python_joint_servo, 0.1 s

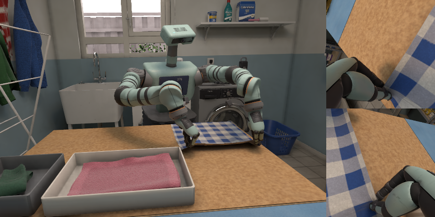R joints 88 39 -48 60 101 -91 42, 689 -120 844, -29 5 -96, 89 39 -24, 0, tips 12 31 104, 15 38 104, 5 38 53. L joints 109 27 -89 35 113 -83 36, 732 126 848, -24 29 -92, -92 23 32, 0, tips 12 -35 106, 14 -46 106, 5 -38 53. Torso joints 129. Base. Camera 1312 -383 1161, -93 25 -25, 26 96 -2
right.servo_j([1.540, 0.679, -0.840, 1.051, 1.763, -1.591, 0.735])
right.gripper.move(0.000)
right.move_thumb(0.012, 0.031, 0.104)
right.move_index(0.015, 0.038, 0.104)
right.move_middle(0.005, 0.038, 0.053)
left.servo_j([1.905, 0.473, -1.550, 0.604, 1.966, -1.448, 0.635])
left.gripper.move(0.000)
left.move_thumb(0.012, -0.035, 0.106)
left.move_index(0.014, -0.046, 0.106)
left.move_middle(0.005, -0.038, 0.053)
torso.move(0.129)
base.move(0.000, 0.000, 0.000)

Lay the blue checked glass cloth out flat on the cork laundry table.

right.servo_j([1.540, 0.679, -0.840, 1.051, 1.763, -1.592, 0.736])
right.move_thumb(0.016, 0.053, 0.094)
right.move_index(0.020, 0.016, 0.090)
right.move_middle(0.005, 0.038, 0.052)
left.servo_j([1.905, 0.492, -1.553, 0.638, 1.963, -1.447, 0.651])
left.move_thumb(0.016, -0.065, 0.092)
left.move_index(0.020, -0.016, 0.091)
